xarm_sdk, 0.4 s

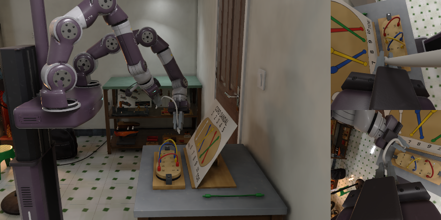R 398 81 1099, 34 52 -78, 52 -80 -31, 12. L 490 83 977, -7 -61 -79, -94 31 -16, 12. Base. Camera 428 -1221 1433, 0 96 -27, 100 -1 -1
right.set_servo_cartesian([397.9, 81.2, 1099.2, -158.3, -32.6, 20.9])
right.set_gripper_position(106)
left.set_servo_cartesian([489.7, 82.9, 977.3, -168.9, -36.1, -114.6])
left.set_gripper_position(113)
base.move(0.0, 0.0, 0.0)

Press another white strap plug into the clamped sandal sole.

right.set_servo_cartesian([398.3, 77.1, 1029.6, -170.0, -49.8, 28.4])
right.set_gripper_position(1)
left.set_servo_cartesian([477.2, 83.9, 937.8, -177.6, -39.0, -109.1])
left.set_gripper_position(0)
base.move(0.0, -0.1, 0.0)
